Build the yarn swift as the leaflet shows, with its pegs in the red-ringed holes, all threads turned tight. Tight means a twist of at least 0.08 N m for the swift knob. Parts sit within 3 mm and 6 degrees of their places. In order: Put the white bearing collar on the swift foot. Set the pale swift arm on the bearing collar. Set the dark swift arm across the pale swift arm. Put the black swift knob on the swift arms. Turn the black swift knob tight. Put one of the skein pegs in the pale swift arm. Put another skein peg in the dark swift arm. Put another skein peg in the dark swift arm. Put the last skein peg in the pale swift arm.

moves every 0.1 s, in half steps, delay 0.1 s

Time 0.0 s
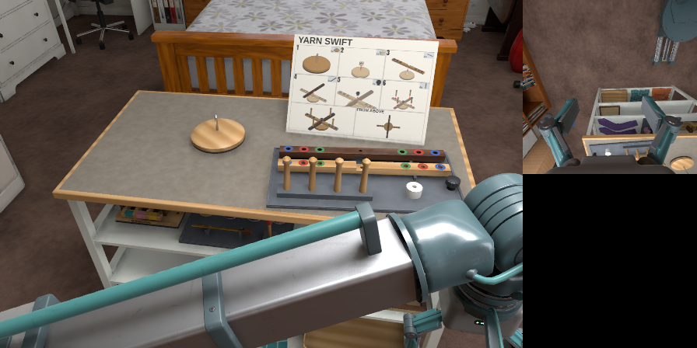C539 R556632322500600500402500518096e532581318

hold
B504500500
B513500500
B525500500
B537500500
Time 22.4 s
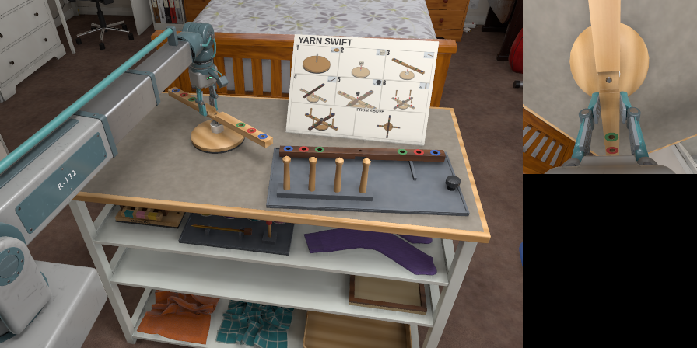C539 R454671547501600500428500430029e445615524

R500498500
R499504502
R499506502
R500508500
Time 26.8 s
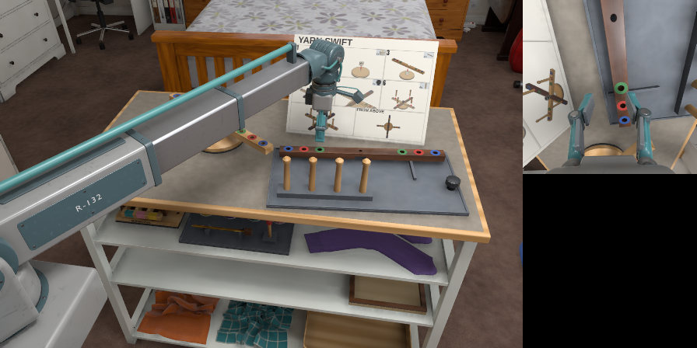C539 R540675513499600500480500402052e520618496

R594518462500484497500
R566512473500488497500
R539506483
hold
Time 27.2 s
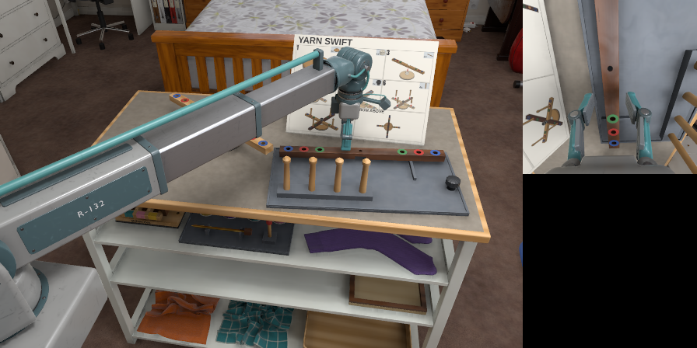C539 R554677507500600500489500401052e535621491

hold
hold
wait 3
R500508500
R500518500
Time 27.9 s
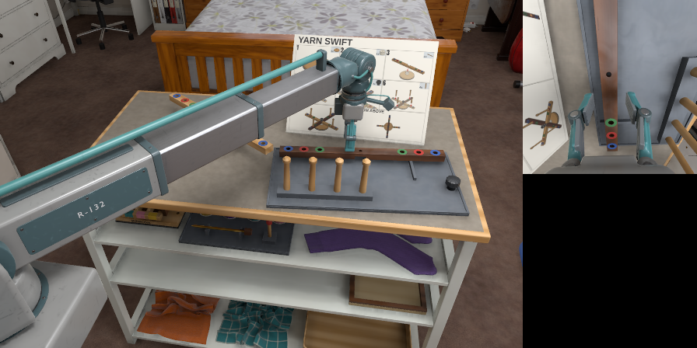C539 R556678507500600500490500401052e537621490

R500534500
R500544500
R500542500
R500534500500500500460
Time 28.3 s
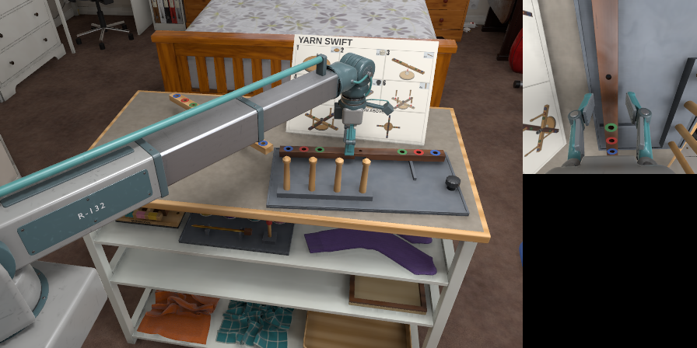C539 R556682507500600500490500401052e537625490

R500524500500500500460
R500514500500500500460
R500506500500500500460
R500502500500500500463
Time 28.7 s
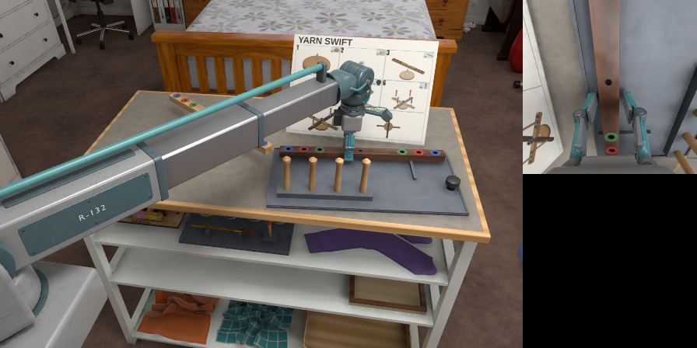C539 R556687507500600500490500401037e537629490

hold
hold
hold
hold
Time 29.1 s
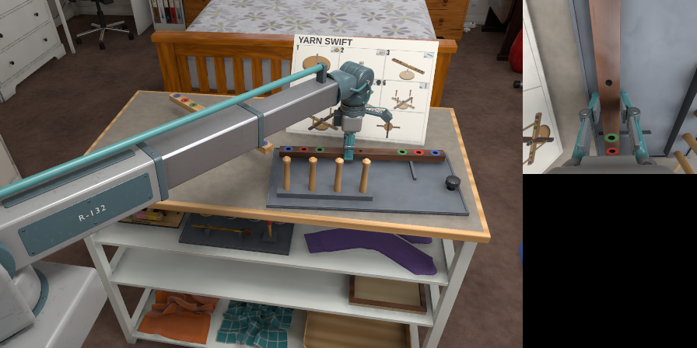C539 R556687507500600500490500401029e537629490

hold
R500490500500502500500
R500476500500506500500
R500450500500516500500
R500430500500528500500
R500410500500538500500
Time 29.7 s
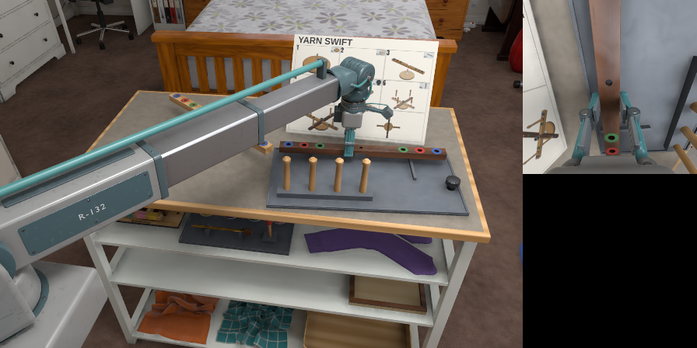C539 R556682507500600500485500401029e537626490

R500400500500544500500
R493400502500548500500
R483406507500550500500
R470420513500550500500
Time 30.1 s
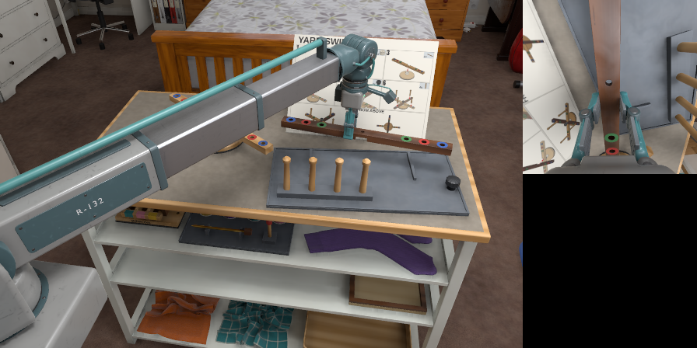C539 R555667507500600500461500408029e537613490

R459434520500550500500
R446450525500550500500
R435464529500550500500
R423476534500550500500
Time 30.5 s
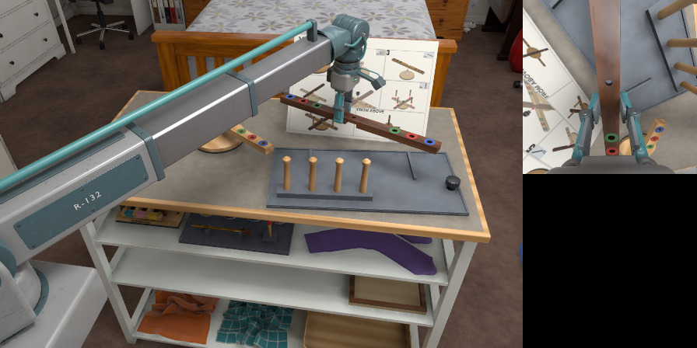C539 R549657510500600500437500422029e531603492

R415486537500550500500
R408492542500550500500
R404496544500550500500
R401498544500550500500
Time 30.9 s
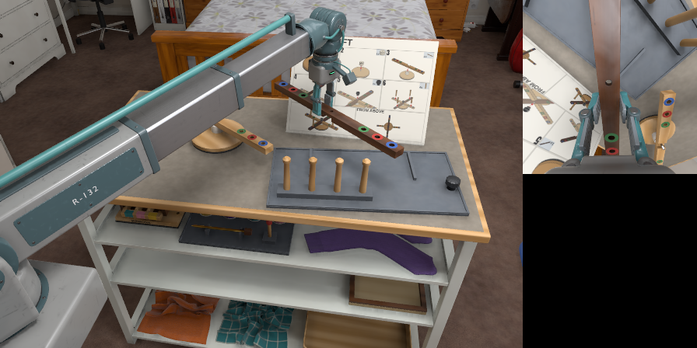C539 R535655516500600500418500443029e520601497

R401498544500550500500
R401498544500550500500
R402498545500550500500
R402498545499550502500
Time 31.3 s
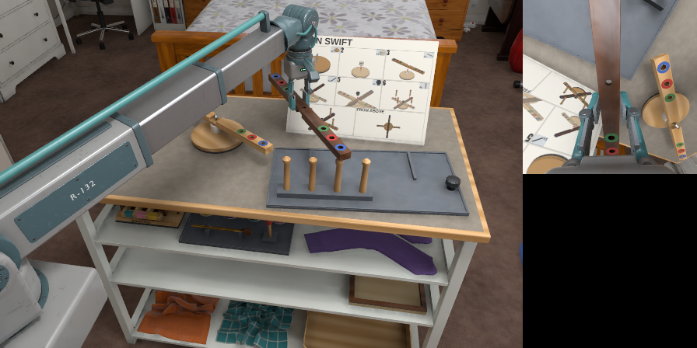C539 R519655523500600500405500468029e505600503

R401498544499550502500
R401498544500550500500
R401498544500550500500
R401498544500550500500
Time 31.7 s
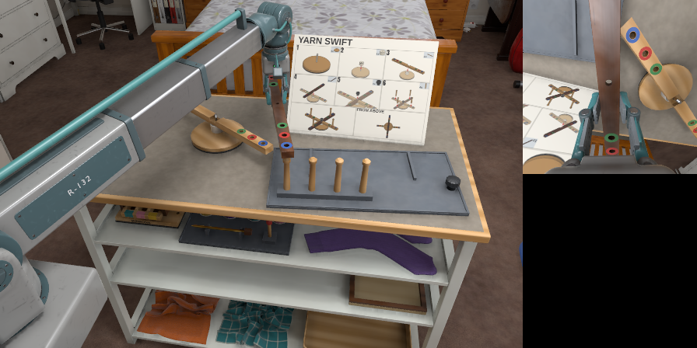C539 R504655530500600500400500496029e491600509

R401498544500550500500
R404498544500550500500
R405500542500550500500
R413502539499550502500
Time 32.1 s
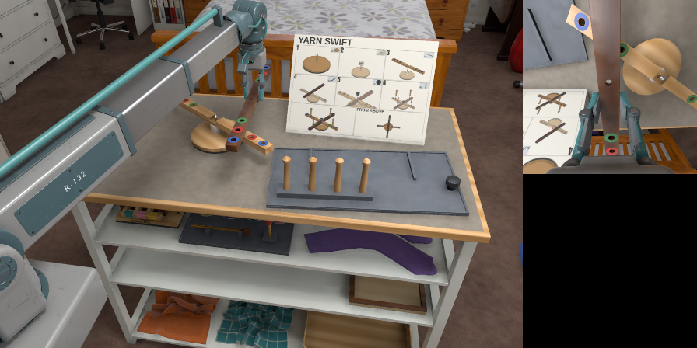C539 R488654537501600500403501524029e477600515

R420506534499550502500
R427510532500550500500
R433516529500550500500
R435530529502548501500
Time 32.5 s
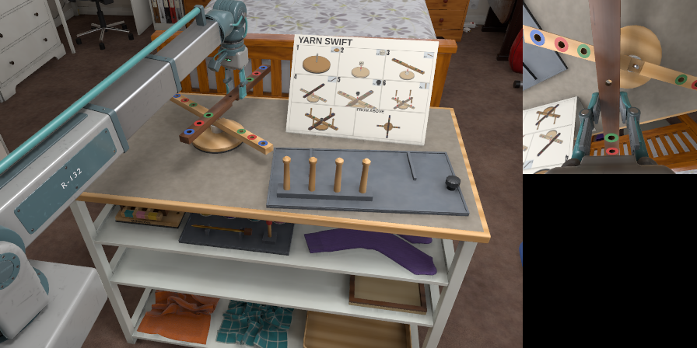C539 R475656543500600500413501550029e465601520

R439542527502544501500
R456544520500534500500
R474538512499524502500
R490524505499514502500
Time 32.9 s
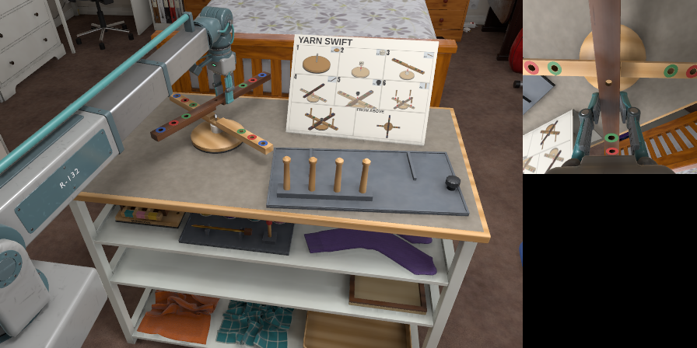C539 R467662547500600500427500568029e457606523

hold
hold
hold
hold
hold
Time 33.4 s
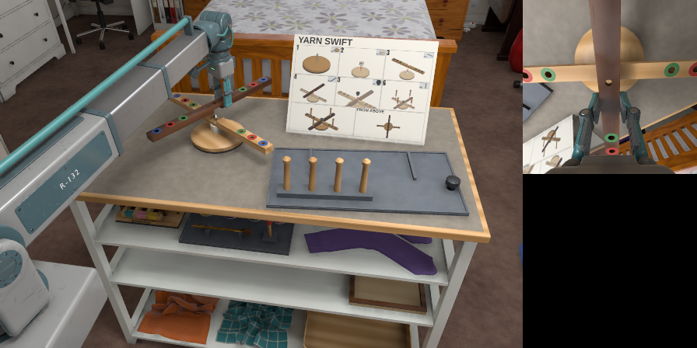C539 R466664547500600500430500571029e456609524

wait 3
R500510500
R499522502
R499534502
R499538502
R500536500
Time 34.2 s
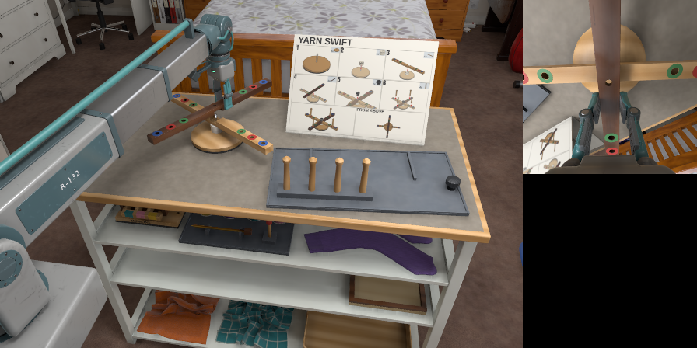C539 R466667547500600500430500571029e456612524

R500534500
R500530500
R500524500
R500514500
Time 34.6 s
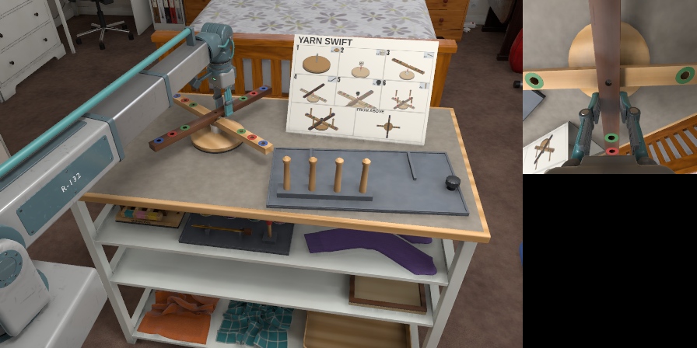C539 R466673547500600500430500571029e456617525

hold
hold
hold
hold
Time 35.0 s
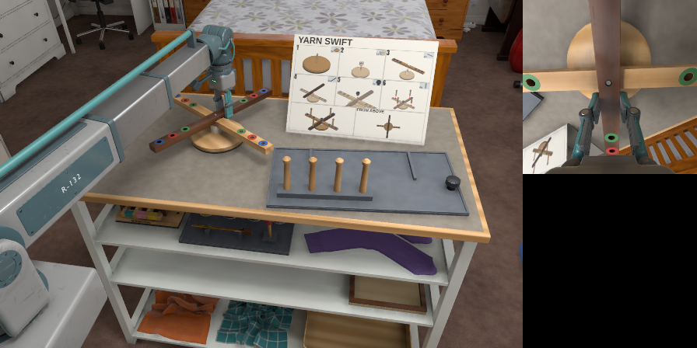C539 R466674547499600499430500571029e456618525

hold
R500498500
R500494500
hold
hold
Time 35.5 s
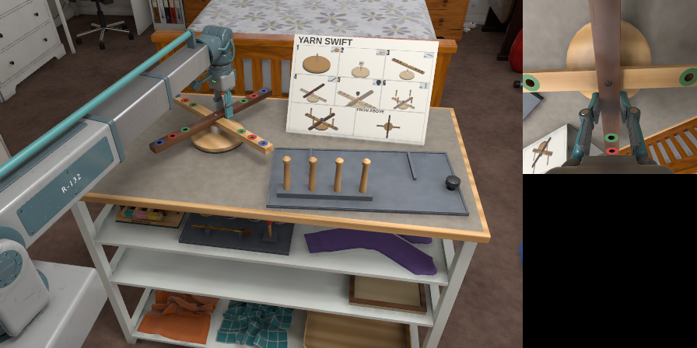C539 R466674547500600500430500571029e456618525

R500498500
R500502500
R500506500
R500506500
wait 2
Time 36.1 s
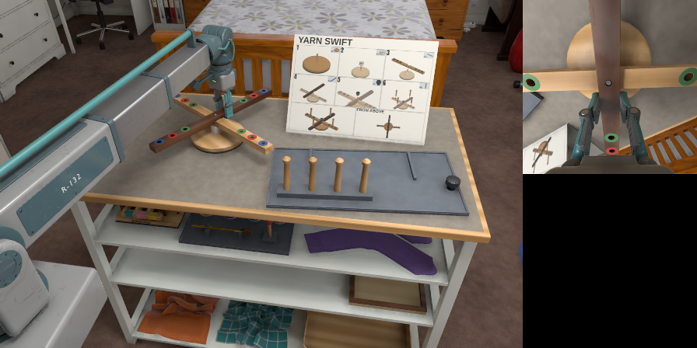C539 R466674547499600499430500571029e456618525

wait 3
R500498500
R500494500
hold
hold
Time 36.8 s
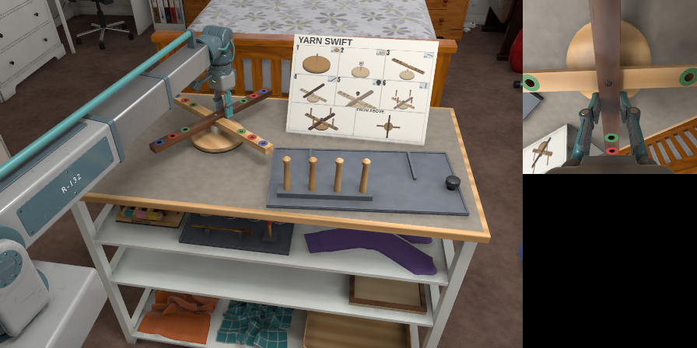C539 R466674547500600500430500571029e456618525

R500498500
R500504500
R500506500
R500506500
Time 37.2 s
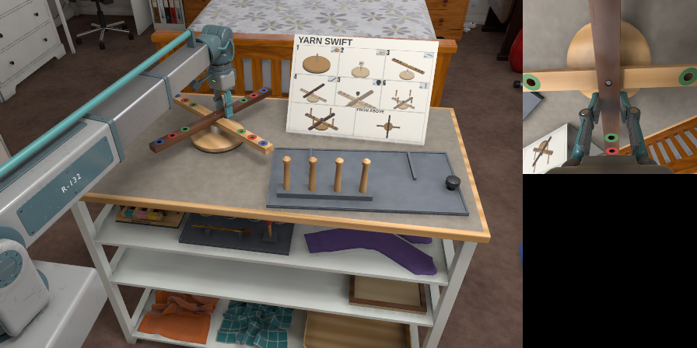C539 R466674547500600500430500571029e456618525

hold
hold
hold
hold
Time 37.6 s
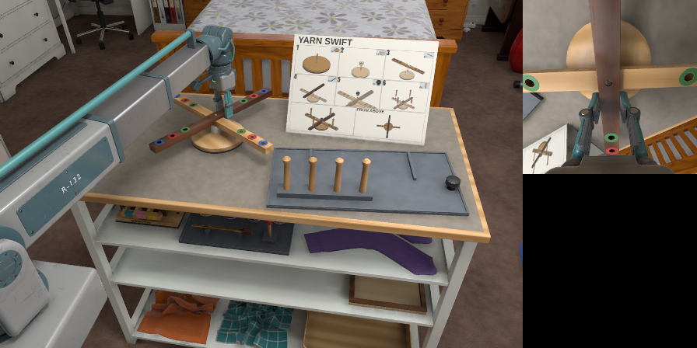C539 R466674547499600500430500571029e456618525

hold
R501498498
R501494498
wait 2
R500498500
R500504500
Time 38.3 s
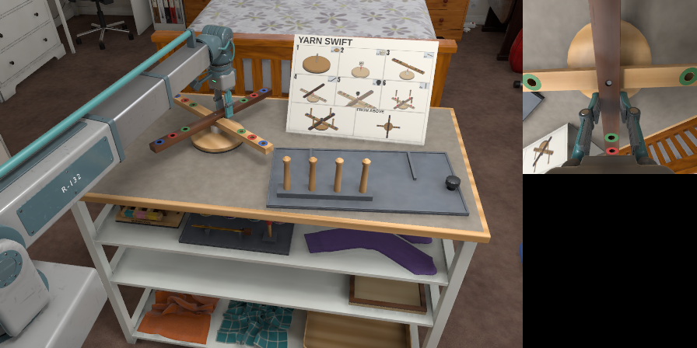C539 R466674547500600500430500571029e456617524

R500506500
R500506500
hold
hold
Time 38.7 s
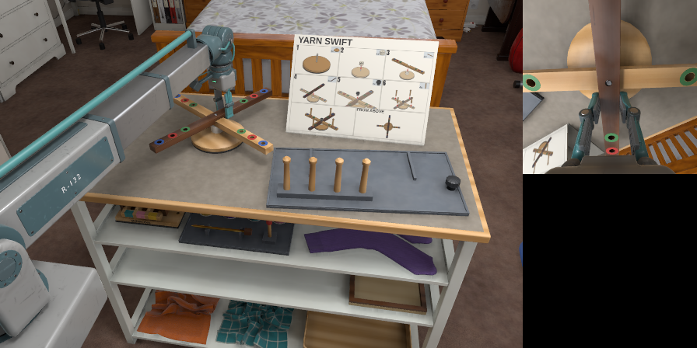C539 R466675547500600500430500571029e456618525

hold
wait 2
R500504500
R499508502
R499510502
